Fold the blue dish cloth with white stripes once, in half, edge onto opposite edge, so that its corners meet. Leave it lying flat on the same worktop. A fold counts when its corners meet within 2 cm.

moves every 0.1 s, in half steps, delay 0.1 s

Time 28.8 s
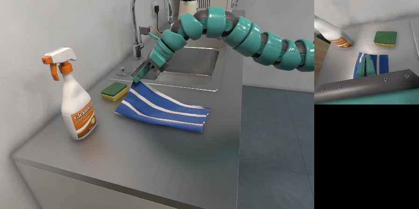C533 R477583419428570495506513599003e576557418

R499538538508504502500
R498542533508504502500
R498548529507504500500
R496550525507504500500
R498546520508504502500
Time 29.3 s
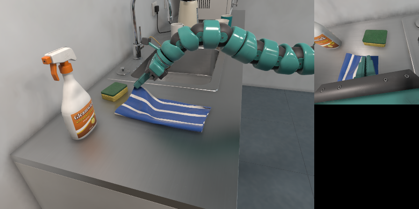C533 R476595429428569502509506599003e576563420

R500540516508504502500
R500530512507504500500
R500520507505502501500
R500508500
hold
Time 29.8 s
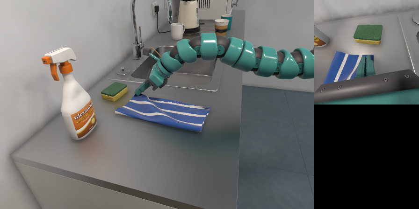C533 R475604433427568508512501599003e577569420

hold
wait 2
R503496501500500500524
R505492504
R506482503502502499500
R509472499501504497500
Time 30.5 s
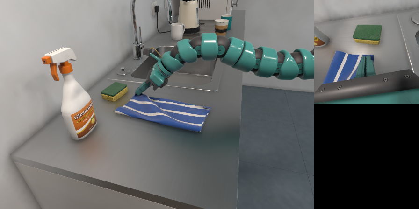C533 R476603434427568508512501599003e577570420

R522460490500506496500
R538454482499508494500
R558454473499508494500
R576462468499508494500
R588476461499508494500
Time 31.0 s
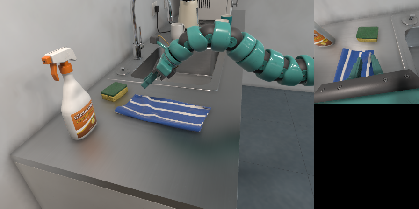C533 R486592430431571512518501598027e580570416

R592482459499508494500
R593494458499508491500e538526439
R593498458499508491500
R593504458498510492500
R592506459500510493500e539524436
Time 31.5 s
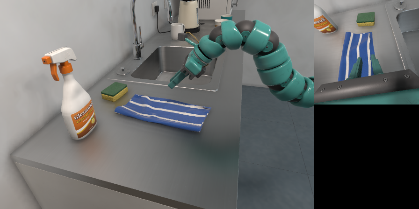C533 R510589419435574516524501597027e590578401

R587514459500508493500e541514412
R582516462499506491500e545500398
R578524467499506491500e544500412
R566524474499508494500e542504432
R548524479500506496500e533504449
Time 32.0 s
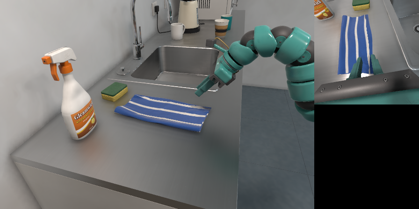C533 R532593410439577519530501595027e602582379

R530522487e523506468
R517516493e512504484
R508506498
hold
hold
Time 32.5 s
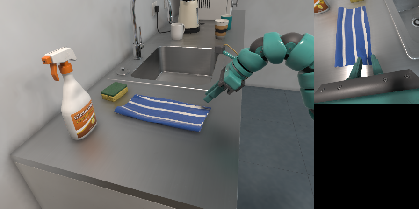C533 R537597408441578520532500595027e608583371

hold
R482498506500500500503
R461500516500502500500
R442500524501502502500
R433500527502502503500
R420502530500502504500
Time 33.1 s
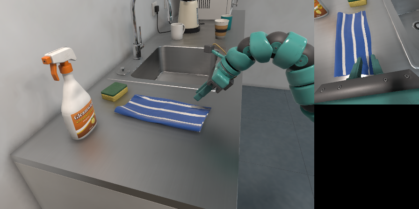C533 R528597412441578521534500594029e603581376

R412504532500502504500e466468561
R419514533502502503500
R431518524
R451528519
R472532512
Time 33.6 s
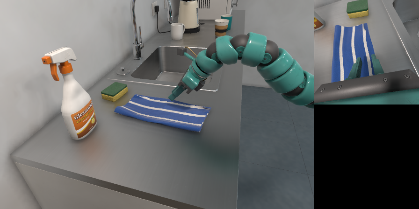C533 R508601420441577523536499593030e594577391

R486530504
R496520500
R501510497
R501502497498500501500
hold
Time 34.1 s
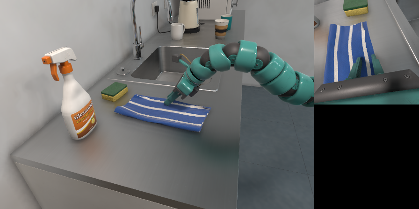C533 R505607422440577523536500593030e593580395

R502498499
R502498499500500500496
hold
R501498497
R501498497501500502496
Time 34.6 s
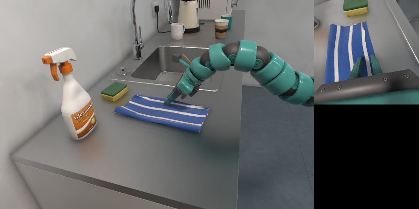C533 R505607422440577522536501593026e593580396

hold
R502498496502500499496
hold
R501498497500500500496
hold
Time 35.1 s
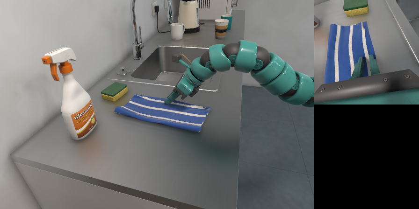C533 R505607421440577523536500593014e593580395

R502498499500500500497
hold
R501498497500500500497
R501498497
R502498499500500500497
